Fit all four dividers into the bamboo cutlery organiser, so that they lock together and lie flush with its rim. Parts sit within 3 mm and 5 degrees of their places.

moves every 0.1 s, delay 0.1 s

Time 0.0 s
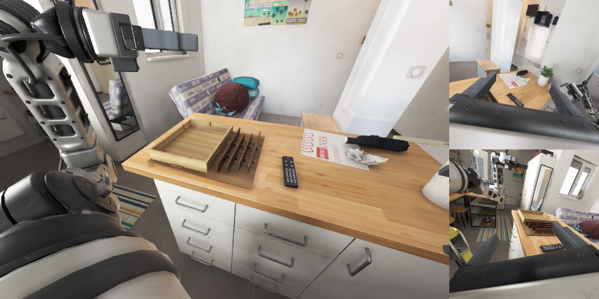C534 R580548284418507557549458576110e596588204 L485501334591507541541498409109e420567320

hold
R500497500 L500497500
R500490500e500491500 L500490500e500490500
R500482500e500482500 L500482500e500482500
R500477500e500478500 L500477500e500477500
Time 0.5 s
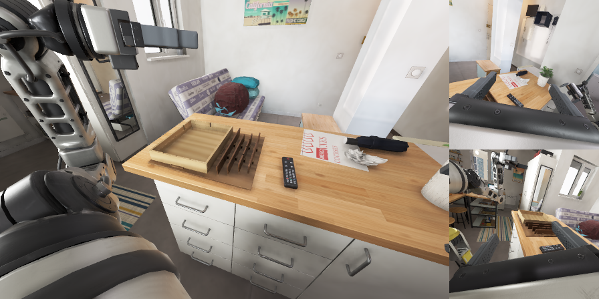C534 R580547284418507557549458576110e596589204 L485500334591507541541498409109e419567320

R500478500e501478500 L500478500e499477500
R500481500e500480499 L500481500e501481500
R500488500e498485499 L500488500e503489499
hold
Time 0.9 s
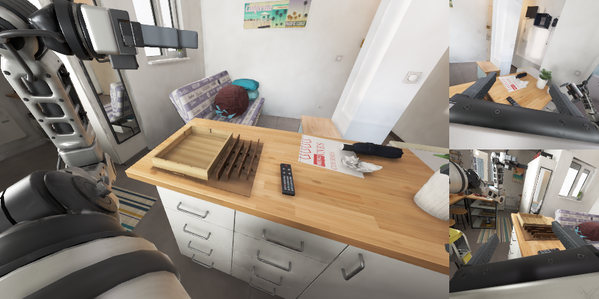C534 R580547284418507557549458576110e597588204 L485500334591507541541498409109e419566320

hold
hold
hold
hold
B503500502
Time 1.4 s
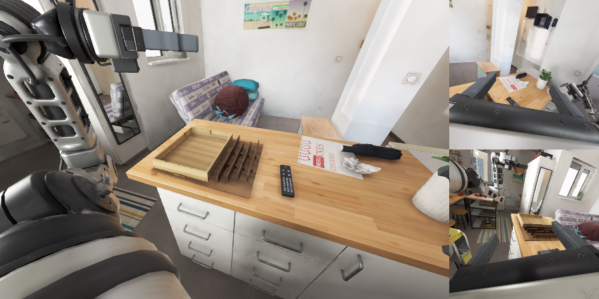C534 R580548285418507557549458576110e596588204 L485501334591507541541498409109e420567320

B514500511
B530501523
L501501503 B544501533
B553502538
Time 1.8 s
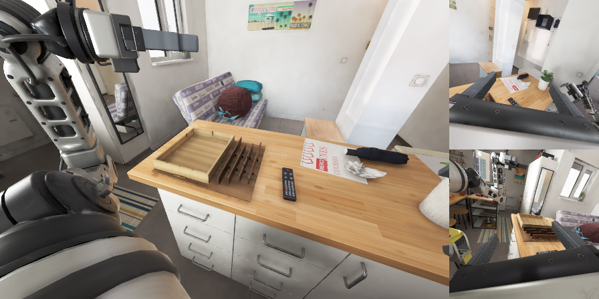C534 R580548285418507557549457576110e598589207 L485501334591507541541498409109e421567322

R500500501 B554502539
B548502536
B536501528
L499499498 B521500517
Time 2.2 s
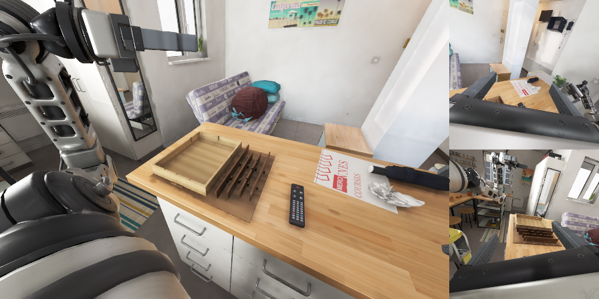C534 R580548285418507557549458576110e596588203 L484501334591507541541498409109e420567320

R499499497
hold
hold
hold
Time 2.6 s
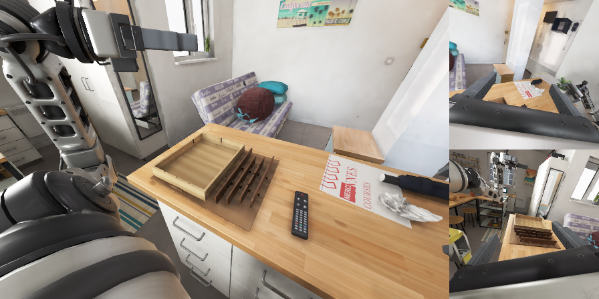C534 R580548284418507557549458576110e596588204 L485501334591507541541498409109e420567320

hold
hold
hold
L509506503498500500460
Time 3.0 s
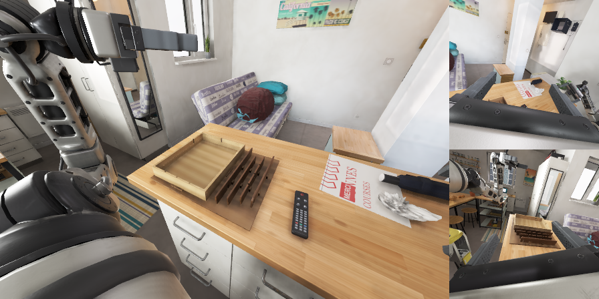C534 R580548284418507557549458576110e596588204 L485501334591507541541498409109e420567320

L520513507495499501460
L533522512492498502460
L542529515489498502460
L546537517487497504460
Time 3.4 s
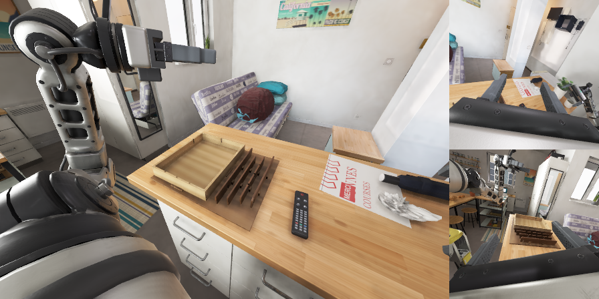C534 R580548284418507557549458576110e596588204 L495508337590512542543491410055e420568319

L546543517486496506481
L543548517486495509500
L538549515486495510500
L526538511490495508500
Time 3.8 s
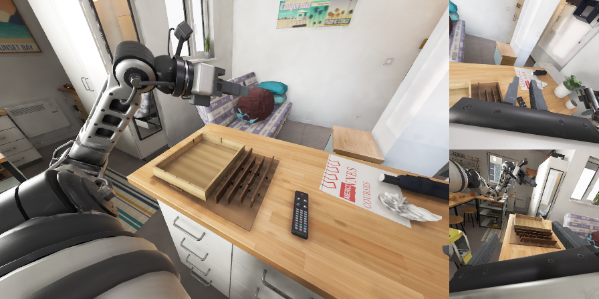C534 R580548284418507557549458576110e596588204 L514527345585530542550478416022e416562320

L514526507494496506500
L509519505495497505500
L507518505495497505500
L507518505495497505500e501483505
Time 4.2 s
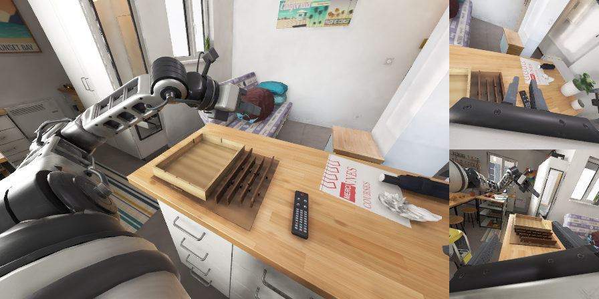C534 R580548284418507557549458576110e596588203 L521537347580541543556474421022e413548322

L508518504496498505500e513506510
L510529506493496508500
L513549509489493515500
L514563509488490520500
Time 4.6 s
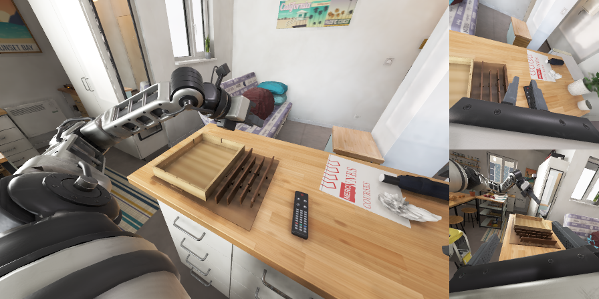C534 R580548284418507557549458576110e596589203 L525550350572555543564473428022e418549326

L510567507488489523500
L503566505489489524500e539519510
L497563505490489524500e533513507
L494553503493491521500
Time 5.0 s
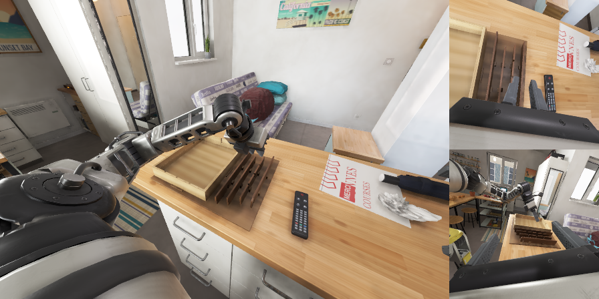C534 R580548284418507557549458576110e596588203 L528578353542582540581487443022e437561333

L495537501495493515500
L496521501497496509500
L498509500499498504500
L499502500
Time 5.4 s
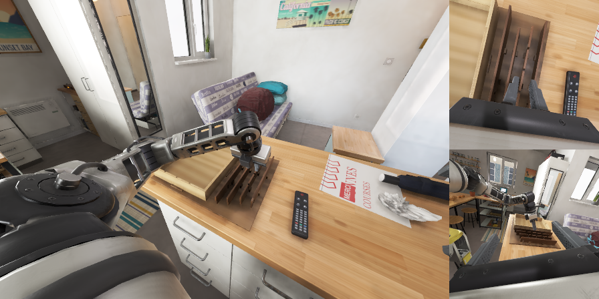C534 R580548284418507557549458576110e596588203 L526592354521590537587500451022e446565334

hold
hold
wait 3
L503509506
L507519512
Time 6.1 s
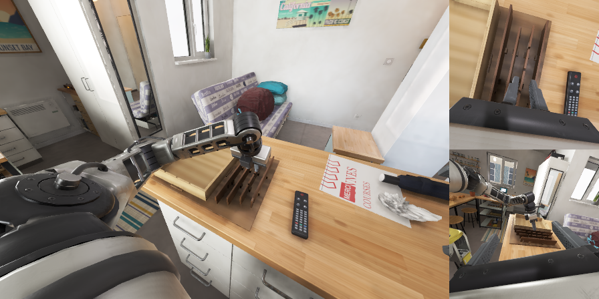C534 R580548284418507557549458576110e596588203 L526592354521590537587500451022e446565334

L509527515
L509529515
L507529513
L506528509
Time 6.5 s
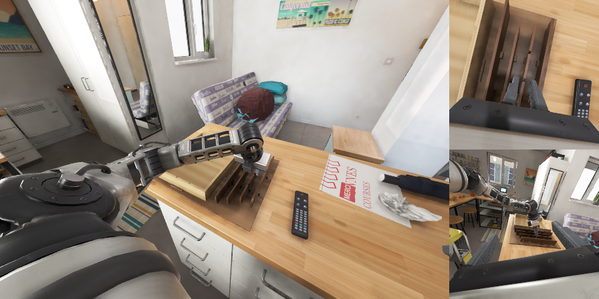C534 R580548284418507557549458576110e596588203 L529602360521591537587500451022e448569332

L505524507
L503520506
L502511503
hold
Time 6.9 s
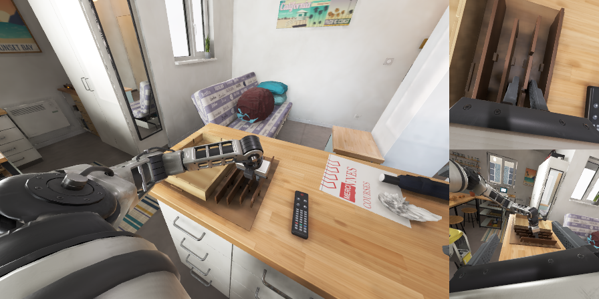C534 R580548284418507557549458576110e596588203 L531614364521591537587500451022e449572331

hold
L499499500500500500478
L499500501
hold
hold
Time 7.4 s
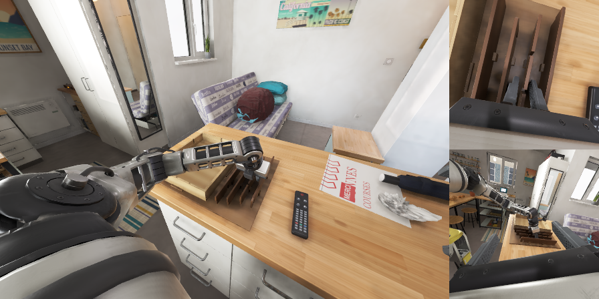C534 R580548284418507557549458576110e596588203 L531614364521590537587500451022e449572331

hold
hold
hold
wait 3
L500491500
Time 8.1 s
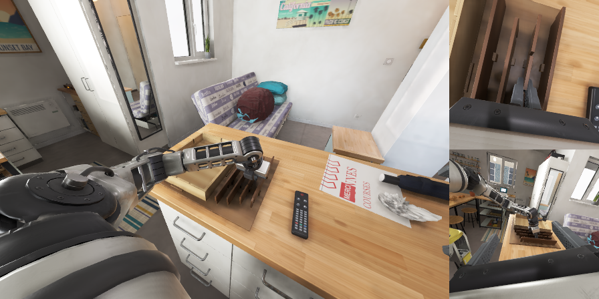C534 R580548284418507557549458576110e596588203 L531614364521590537587500451005e449572331

L500481500
L501469500
L499461501499499500500
L494457507498494500500
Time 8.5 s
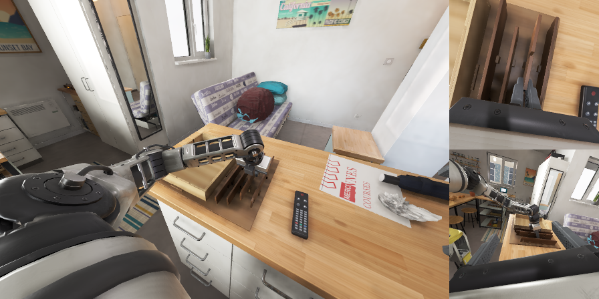C534 R580548284418507557549458576110e596588203 L532607364521590537587500451005e450570332

L485460515496486500500
L471476529493474501500
L460493541492462501500
L454501547493456502500
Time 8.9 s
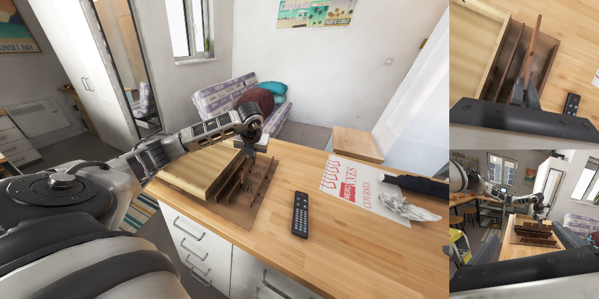C534 R580548284418507557549458576110e596588204 L525591371513593535596498471005e451564335

L453502548496455503500e504488505
L453501547499455504500e506484506
L453501547502455504500e510482507
L455501545505457505500e515481507
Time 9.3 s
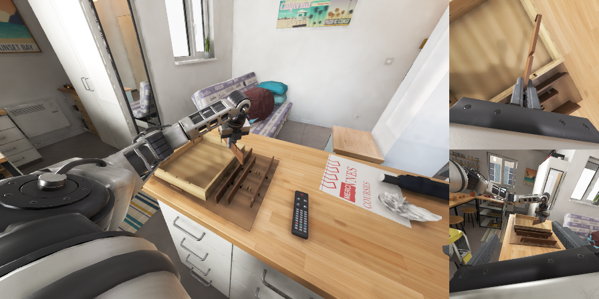C534 R580548284418507557549458576110e596588203 L505592391488595528593501536005e453559337

L458502542507461506500e519479507
L467507533507470505500e520485505
L477512525506479504500
L488517514504488502500
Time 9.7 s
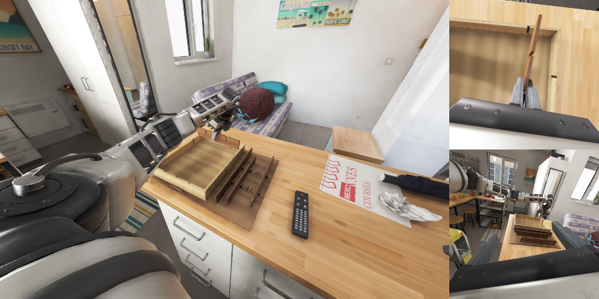C534 R580548284418507557549458576110e596588203 L487593408467592521558502581005e460551340

L496519506
L499513502501500501500
L500505501
hold
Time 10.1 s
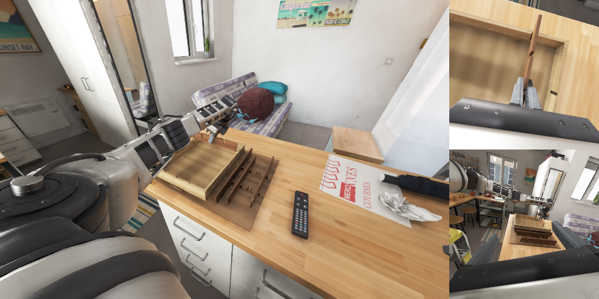C534 R580548284418507557549458576110e596588203 L484600411463591520549500587005e465552340

hold
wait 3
L500500499500499499500
L501500498
L501501498499500498500
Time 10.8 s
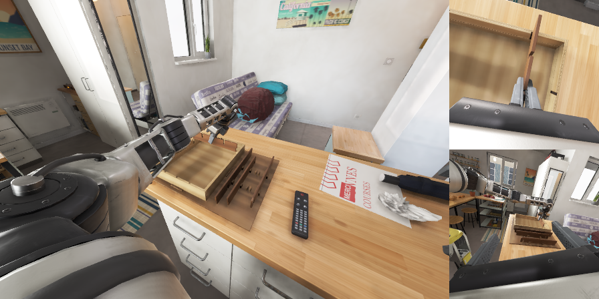C534 R580548284418507557549458576110e596588203 L484600411463591521549500587005e465552340

L501503499499500498500
L500504500499500498500
L500504500
L499504501
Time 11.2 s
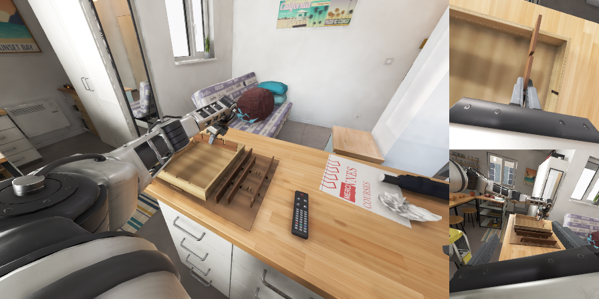C534 R580548284418507557549458576110e596588203 L484601411466592519549500587005e464552339

hold
L499502501
L499502500501500502500
L500502500
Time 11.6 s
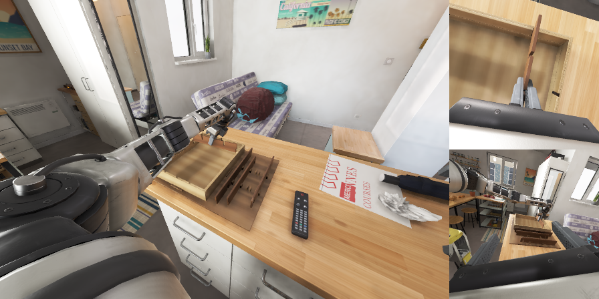C534 R580548284418507557549458576110e596588204 L484602411466592519549500587005e464553339

L501502500501500502500
L501502500
L501504499500500500500
L501505499500500499500
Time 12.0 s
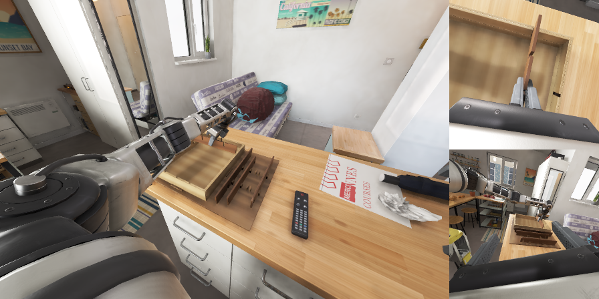C534 R580548284418507557549458576110e596588204 L484603411463591520549500587005e465553339

L501505499499500498500
L500504500499500498500
L500504500
L500504500
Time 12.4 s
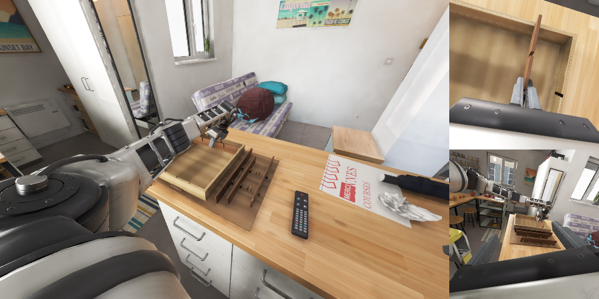C534 R580548284418507557549458576110e596588203 L484605411465592520549500587005e465554339

L500504500500500499500
L499503500
L498501501
L498501501500500501500
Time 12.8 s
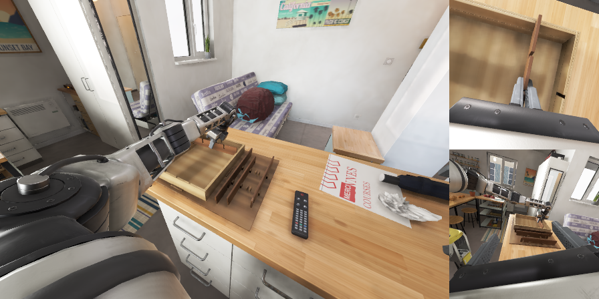C534 R580548284418507557549458576110e596588203 L484607411466592520549499587005e465555339

L499502501
L500502501501500502500
L500502500501500503500
L500502500501500502500
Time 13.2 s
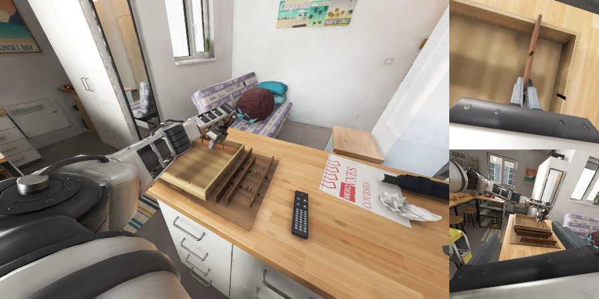C534 R580548284418507557549458576110e596588204 L484608411465592520549500587005e466555339

hold
hold
L501500499
hold
